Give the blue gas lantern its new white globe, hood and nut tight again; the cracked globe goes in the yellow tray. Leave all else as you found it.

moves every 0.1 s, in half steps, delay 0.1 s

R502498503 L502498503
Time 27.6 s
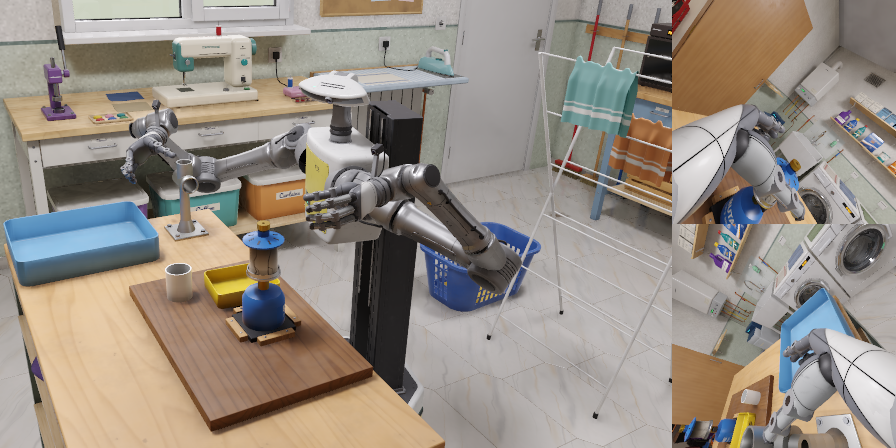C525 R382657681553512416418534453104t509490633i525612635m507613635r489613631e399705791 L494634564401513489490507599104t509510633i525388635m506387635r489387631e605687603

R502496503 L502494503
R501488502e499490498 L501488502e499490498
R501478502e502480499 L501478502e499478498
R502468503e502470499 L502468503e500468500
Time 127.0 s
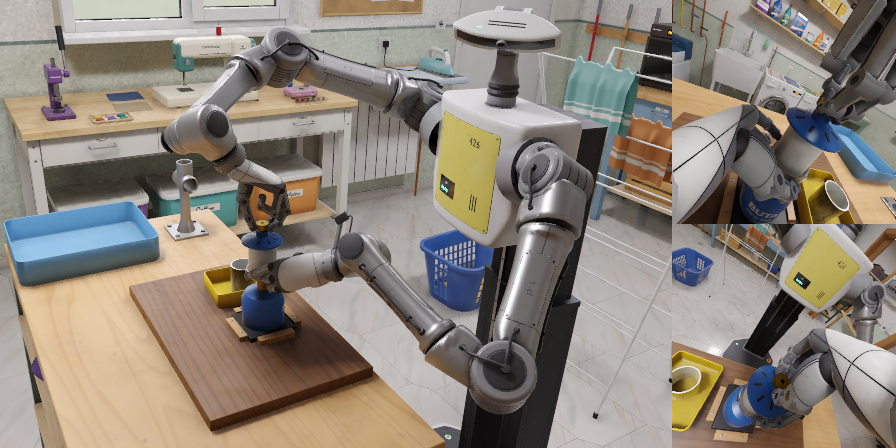C525 R470641553499600500599501515018t516533634i526567635m506566635r489547560e474570621 L472667551445547569578500562043t512489634i517408635m507452568r489454560e576667469

R500498503496616498500t497512497m500494498e497474601
R500498503496616498500t497512496
R501498502497610500500t497513496
R501498502497592500500t497513496
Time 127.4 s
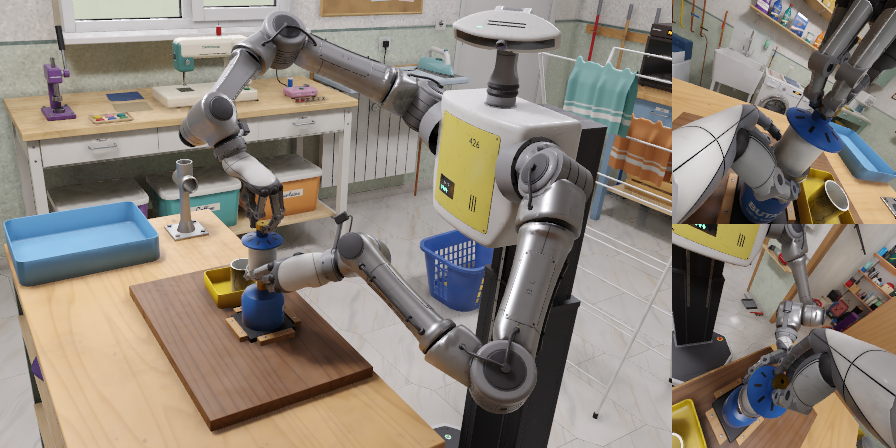C525 R470641553500600501584501446018t516532634i526567635m506566635r489547560e474563642 L472667551445547569578500562043t512489634i517408635m507452568r489454560e576667469

R501498502496568501500t497513496
R500498500496538501500t497513496
R500498500498514501500t497514496
R500498500t497514496m500495498
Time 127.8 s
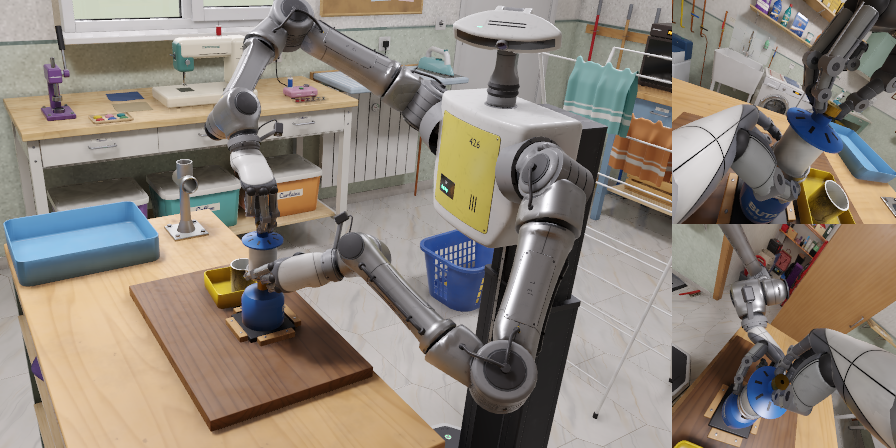C525 R470641553500600500539500408018t515531634i526566635m507565635r489547560e477556651 L472667551445547569578500562043t512489634i517408635m507452568r489454560e576667469

Rt497514496
Rt497510497i499495498m500496498
R501498502500502500500t499503499i500498499m500499499
Rt500499500i500501500m500501500
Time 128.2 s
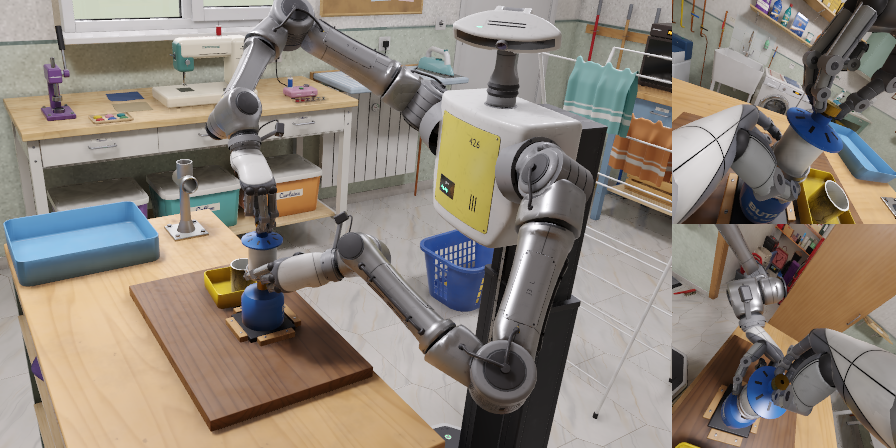C525 R470641553500600500538500407018t515531634i526566635m507565635r489547560e478556651 L472667551445547569578500562043t512489634i517408635m507452568r489454560e576667469

hold
Rt500499500i500501500m500501500 Lt504487499i500516499
Ri500501500m500501500 Lt504487499
R504500502500494500500t500497500i500503500m500503500 Lt504487499
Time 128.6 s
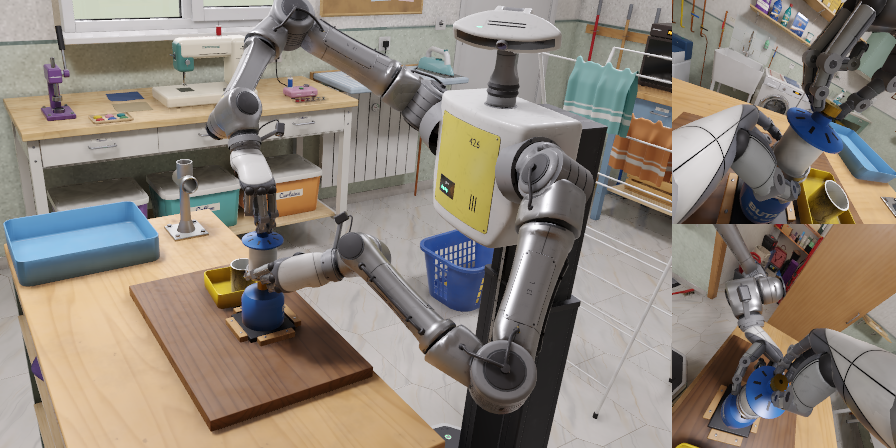C525 R470641553500600500537500407021t515529634i526568635m507566635r489547560e478556651 L472667551445547569578500562043t512489634i517408635m507452568r489454560e576667469

R504500502500474500500t499495500i499508500m500508500r500499503 Lt503486499
R501498502500452500500m500508500r500497506
R500498500500424500500t500498500r500497507
R501500502500400500500i500501500r500498507
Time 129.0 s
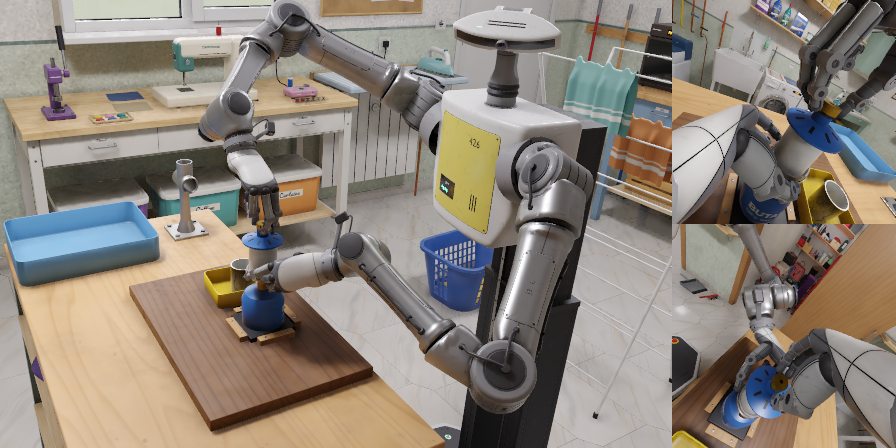C525 R470641553500600500558500418034t514525634i526575635m507574635r489545564e476559650 L472667551445547569578500562043t512489634i516408635m507452568r489454560e576667469

R503500500500388500500t500501500r500499505e484546403
R503498500502386499500
R504498499503386500500r500500502
R503500500503386500500
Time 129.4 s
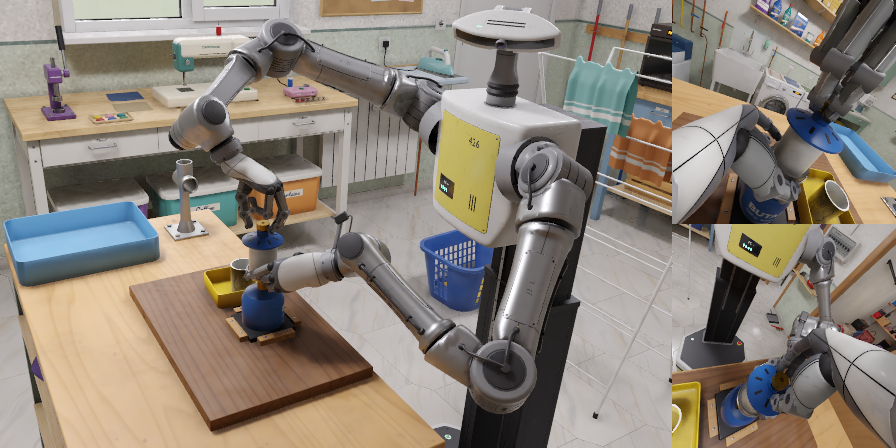C525 R470641553500600498596500474034t514525634i526576635m507575635r489543570e473568633 L472667551445547569578500562043t512489634i516408635m507452568r489454560e576667469

R503498500501386502500
R504498502501386502500e530502402
R504496502502386503500
R504496502502386503500
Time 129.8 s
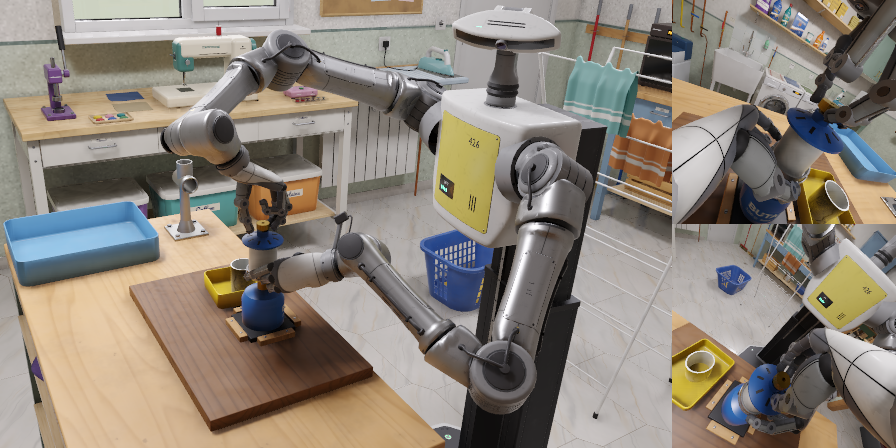C525 R470641553501600498580500560034t514526634i526576635m507575635r489543571e476571614 L472667551445547569578500562043t512489634i516408635m507452568r489454560e576667469

R504498502502386503500
R502498503502386503500
R502498503502386503500e529456482
R501496502502386503500
